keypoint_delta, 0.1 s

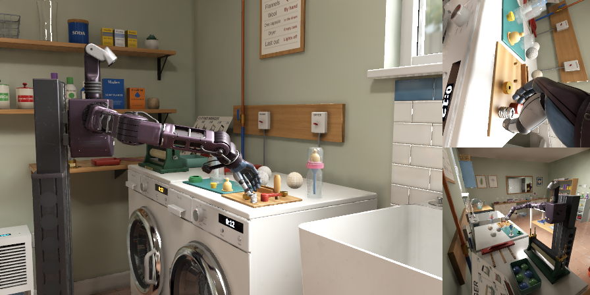R 94 263 1300, 48 87 -13, 25 0 97, 40, tips 13 13 104, 18 65 106, 3 66 105, -10 66 102, -23 68 91. Base. Camera 1157, 0 9 100, 100 0 0

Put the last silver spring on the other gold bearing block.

R506512498500499500500499500t500500500i500500500l500500500 B500500500
